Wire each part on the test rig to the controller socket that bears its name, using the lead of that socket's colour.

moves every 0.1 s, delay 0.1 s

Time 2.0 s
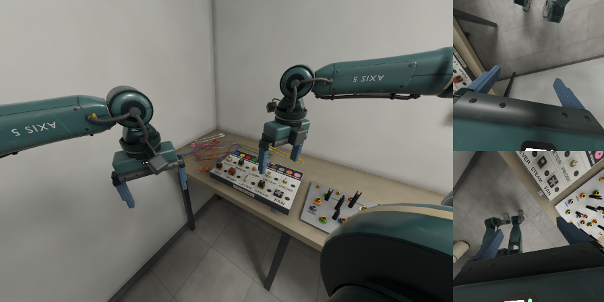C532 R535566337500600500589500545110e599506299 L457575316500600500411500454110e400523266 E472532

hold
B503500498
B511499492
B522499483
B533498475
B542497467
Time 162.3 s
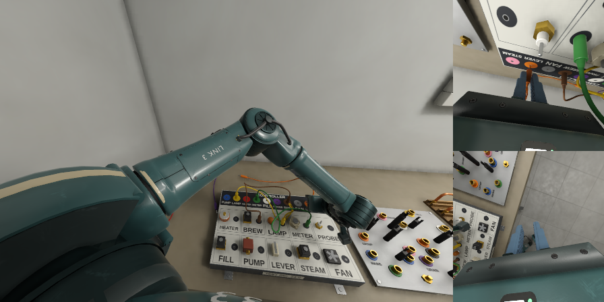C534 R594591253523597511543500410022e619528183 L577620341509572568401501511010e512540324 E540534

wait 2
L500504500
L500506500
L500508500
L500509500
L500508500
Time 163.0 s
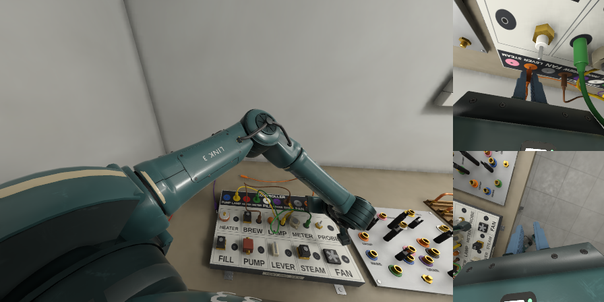C534 R594591253523597511543500410022e619528183 L577621341509572569401502511010e513541324 E540534

L500510499
L500511499
L500513499
L500514499
L500516499
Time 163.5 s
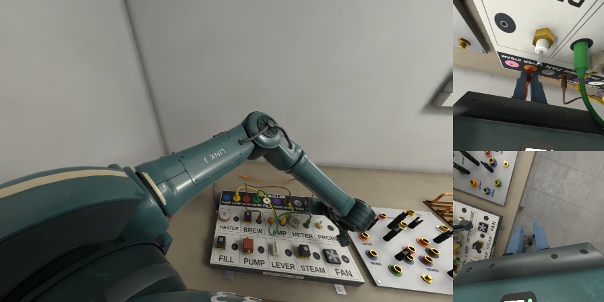C534 R594591253523597511543500410022e619528183 L578622341509571570401502511010e514542323 E540534

hold
hold
hold
L500506499498500500500
L500501500500500500510
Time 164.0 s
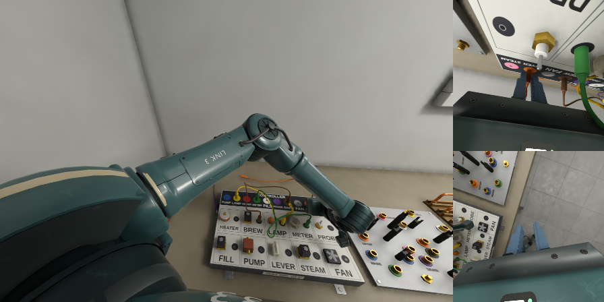C534 R594591253523597511543500410022e619528183 L578623341509571570401502511011e514542323 E540534

L500500500500501500506
hold
hold
hold
L500496497
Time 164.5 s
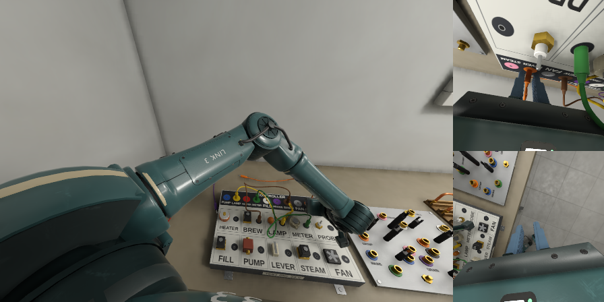C534 R594591253523597511543500410022e619528183 L577623341510570570401502512017e513542323 E540534

L499491494
L499481489
L499471486
L498460487
L498452491500499500527
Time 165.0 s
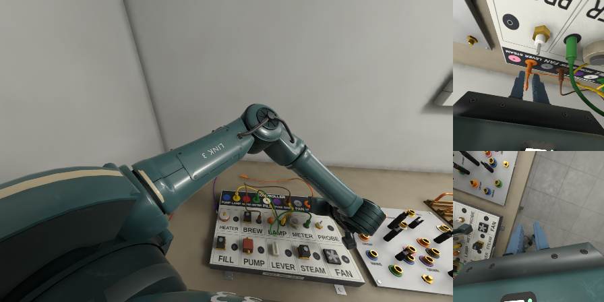C534 R594591253523597511543500410022e619528183 L577615336510570570401502512017e513536323 E540534

L498450498500495497500
L497454505499490493500
L495466512499482487500
L493478518499475481500
L491487521499471478500
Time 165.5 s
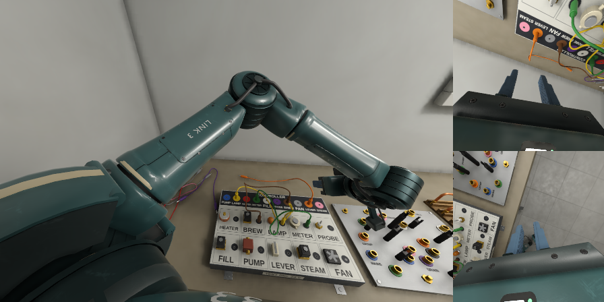C534 R594591253523597511543500410022e619528183 L575592336508570571400510501044e507523324 E540534

L489491522500469476500
L488494522501468476500
L488496522501468476500
L487499522502468476500
L486500522503469477500
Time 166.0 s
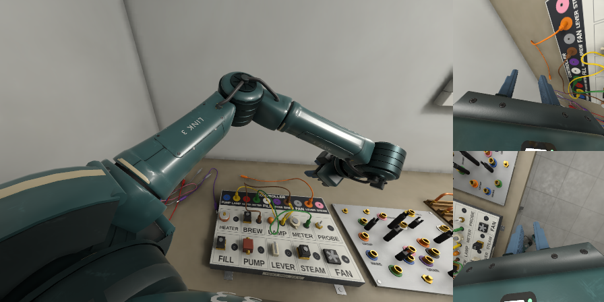C534 R594591253523597511543500410022e619528183 L570586347497570571428548450044e503524329 E540534

L485502521504469477500
L484503521505468477500
L482506520506468478500
L482507520507469478500
L481509520508469478500
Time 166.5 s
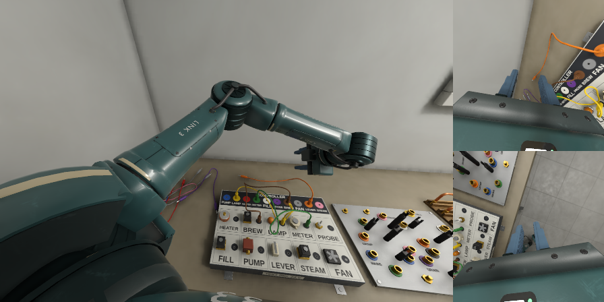C534 R594591253523597511543500410022e619528183 L562587359485569570494570429044e499529333 E540534

L480511519509469478500
L479512519510469479500
L479514518511469479500
L478516518512469480500
L477518517513469480500
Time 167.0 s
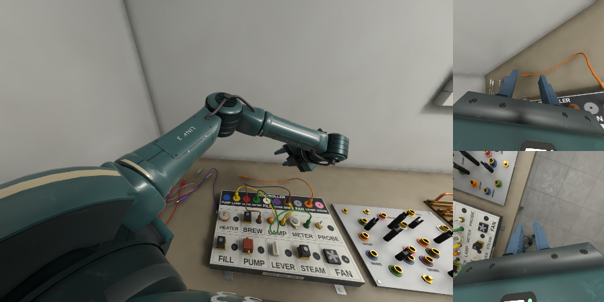C534 R594591253523597511543500410022e619528183 L551593370471567568559569457044e494536337 E540534

L476519516514470480500e492513505
L475520516515470481500
L474521515516470482500
L473524514517470482500
L474526514518471482500
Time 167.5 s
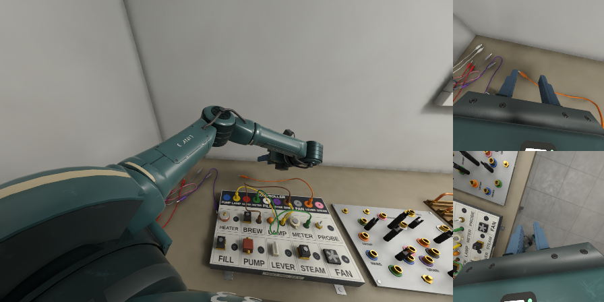C534 R594591253523597511543500410022e619528183 L536604380455563563589540524044e490544340 E540534

L474527513518473484500
L476528510515478487500
L481528506512483490500
L488522503507490494500
L495515501
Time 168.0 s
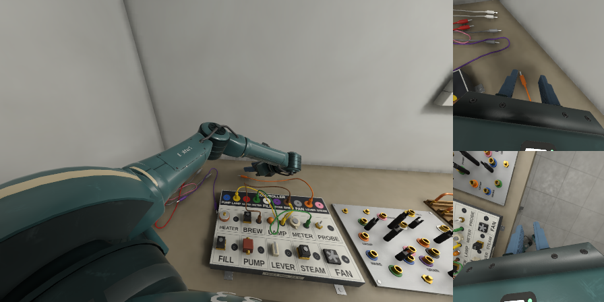C534 R594591253523597511543500410022e619528183 L523619386444559558573503568044e487556340 E540534

L498507500
L499502499500500500500
hold
hold
L499504502500500500486
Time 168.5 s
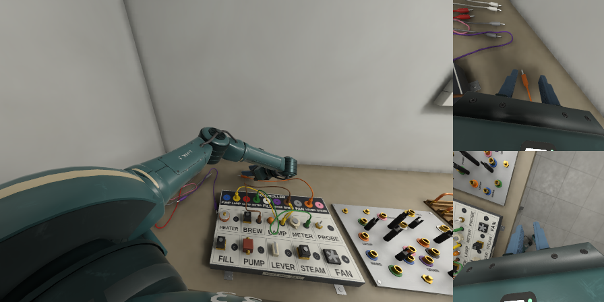C534 R594591253523597511543500410022e619528183 L522623386443559557571500571044e487558340 E540534

L497509503
L496515504
L496518504
L498518502
L500515501500500500500
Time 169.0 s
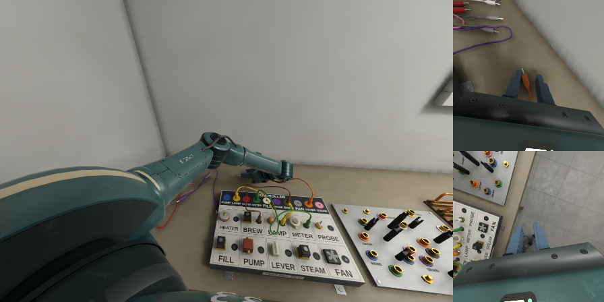C534 R594591253523597511543500410022e619528183 L520629388443559557571500571030e487561339 E540534

L500510500
L500505500
L500503500
L500501500
hold
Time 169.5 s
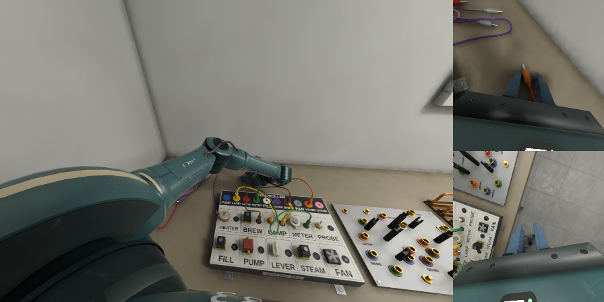C534 R594591253523597511543500410022e619528183 L520634388443559557571500571030e488565338 E540534

L500500500500500500470
hold
L500500500
hold
hold
